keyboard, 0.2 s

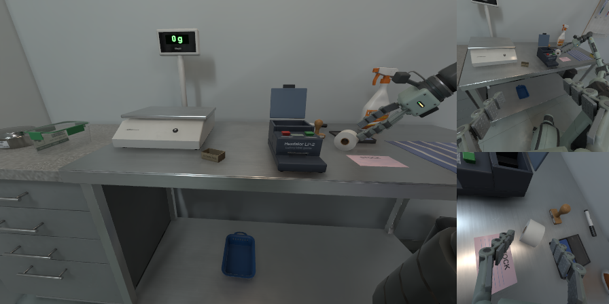R 428 146 548, -48 73 50, 51 -23 83, 78. L -237 -21 103, 51 41 76, 85 -35 -39, 116. Camera 1124, 0 38 93, 100 0 0

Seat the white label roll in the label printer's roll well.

R> d4 f4 s2 k1 e3 j7
